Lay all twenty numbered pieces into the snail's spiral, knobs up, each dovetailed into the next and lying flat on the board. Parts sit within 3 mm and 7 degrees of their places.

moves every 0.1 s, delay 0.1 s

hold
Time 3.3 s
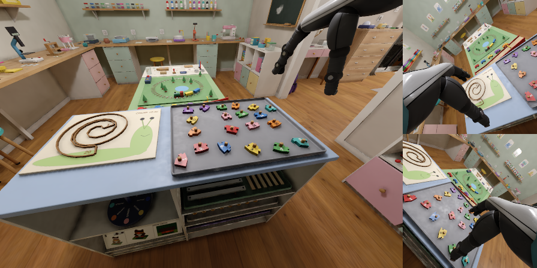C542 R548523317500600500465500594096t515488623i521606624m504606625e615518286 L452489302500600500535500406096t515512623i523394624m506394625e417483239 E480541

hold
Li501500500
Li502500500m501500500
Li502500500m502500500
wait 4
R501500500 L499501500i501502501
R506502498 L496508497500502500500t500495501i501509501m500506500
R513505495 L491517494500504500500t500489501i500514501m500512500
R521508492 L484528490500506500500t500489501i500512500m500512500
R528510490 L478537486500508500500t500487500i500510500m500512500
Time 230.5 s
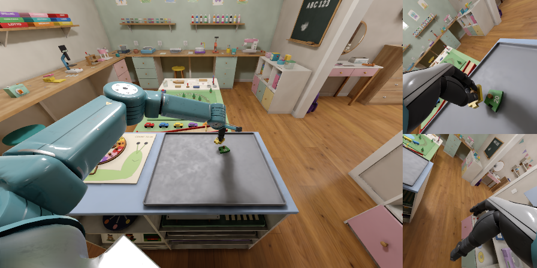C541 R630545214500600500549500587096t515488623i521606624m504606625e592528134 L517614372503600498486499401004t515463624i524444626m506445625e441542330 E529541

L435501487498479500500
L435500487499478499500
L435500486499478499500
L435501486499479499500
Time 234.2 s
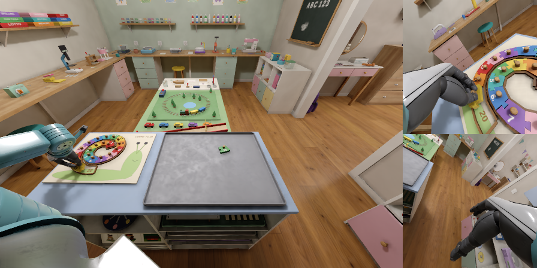C541 R629545214500600500549500587096t515488623i521606624m504606625e592528134 L363620339506598516600494500003t515463624i524444626m506445625e370547263 E529541

L502500501e500502500
L501500502e500503500
L501501502
L501502501
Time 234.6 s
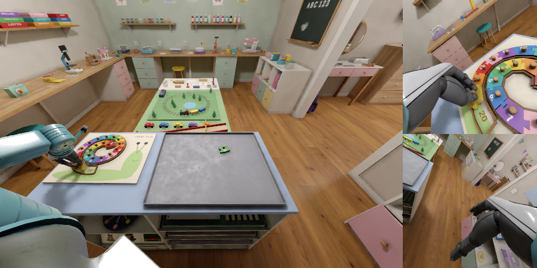C541 R630545214500600500549500587096t515488623i521606624m504606625e592528134 L363621339506598516600494498003t515463624i524444626m506445625e371548263 E529541

L501502501498500503500
L501502501496500505500
L501502500496500504500
L500501499496500503500
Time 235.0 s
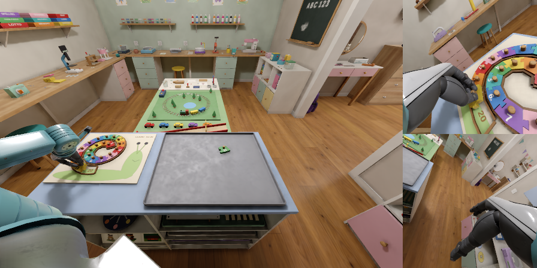C541 R630545214500600500549500587096t515488623i521606624m504606625e592528134 L363622340503599514600498498003t515463624i524444626m506445625e371548266 E529541

L500501500496500502500
L500501501495500502500
L500502501494500502500i499505498m500502500
L501503501494500502500
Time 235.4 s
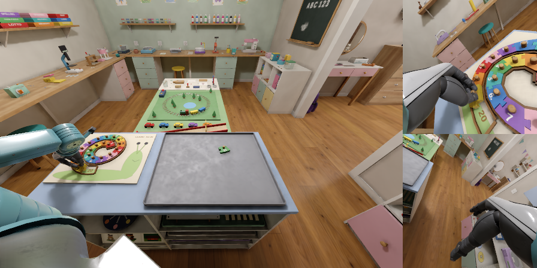C541 R630545214500600500549500587096t515488623i521606624m504606625e592528134 L363622340499600508600501498003t515463624i524444626m506445625e371547270 E529541

L501504502496500502500
L500505502498500501500
hold
L500502500
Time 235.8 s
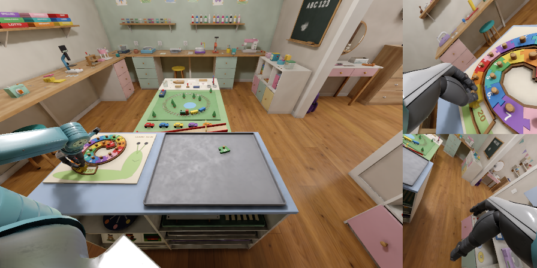C541 R630545214500600500549500587096t515488623i521606624m504606625e592528134 L363624340497600502600503498003t515463624i524445625m506445626e373547274 E529541

hold
L500501500
hold
Lt500497499i499502499m500501499
L500500500t501500500i500499500m500501500
Lt500501500m500499500
L500499500t500502500i500499500m500498500
Lt500502500i500498500m500497500
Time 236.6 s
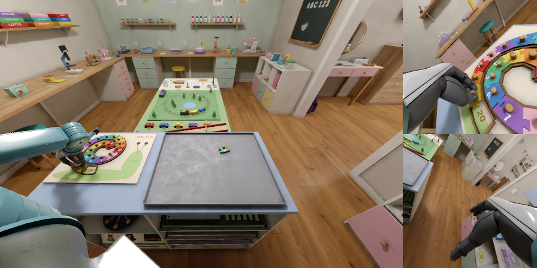C541 R630545214500600500549500587096t515488623i521606624m504606625e592528134 L363624340497600502600503498006t515465625i524443626m506445626e373547274 E529541

L500498500t500503500i500497500m500496500
L501494500t500508500i500491500m500491500
L501488500t500506500
L508483502500502500500
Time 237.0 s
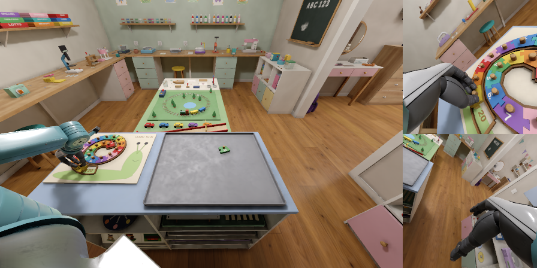C541 R630545214500600500549500587096t515488623i521606624m504606625e592528134 L364621340497600502600503498020t515471625i524436626m506436625e372546273 E529541

L521482504499505500500
L538485507499509500500e502502507
L552493509500512499500
L560498511500514499500
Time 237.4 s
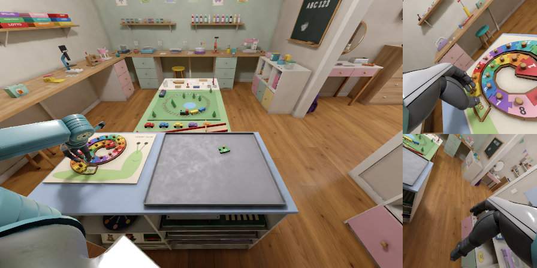C541 R630545214500600500549500587096t515488623i521606624m504606625e592528134 L375615342497600501599503489023t515472624i524434626m506434625e372546274 E529541

L563500511500515500500
L565500511499516500500
L565501511499516499500
L565500512499515499500
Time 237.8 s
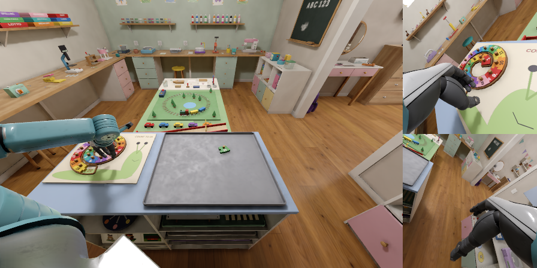C541 R629545214500600500549500587096t515488623i521606624m504606625e592528134 L404615347498600502593503464023t515472624i524434626m507434625e379545290 E529541

L564500512500515499500
L565500512500515499500
L564500511500516499500e536496541
L565500511499516499500
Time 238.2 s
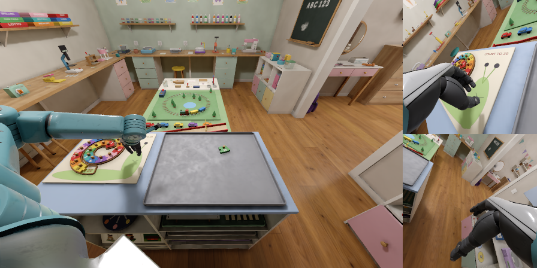C541 R629545214500600500549500587096t515488623i521606624m504606625e592528134 L431615352499600502583502445023t515472624i524434626m507434625e391544307 E529541

L564499512500515500500
L564500511500515500500
L564500512500516499500
L565500511499516499500e546499524
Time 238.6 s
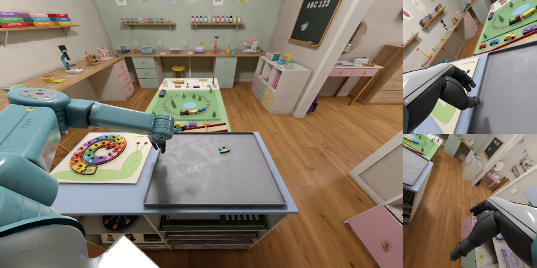C541 R629545214500600500549500587096t515488623i521606624m504606625e592528134 L455615356499600502571502430023t515472624i524434626m507434625e405543319 E529541

L565500511499516499500e549497521
L565500511500515499500e550498517
L564500512500515499500e549500513
L564500511500516500500e549502509
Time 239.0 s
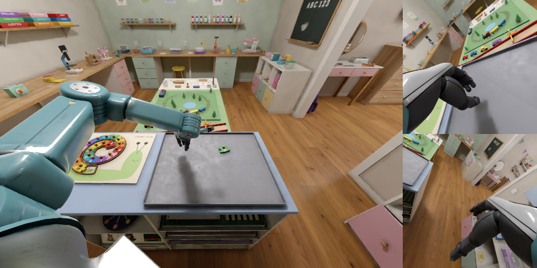C541 R630545214500600500549500587096t515488623i521606624m504606625e592528134 L485615362500600501552501414023t515472624i524434626m507434625e431543329 E529541

L564500511500516500500e549502506
L564499511500515499500e547503502
L562499511500515499500e546504499
L556500510501514499500e541504496
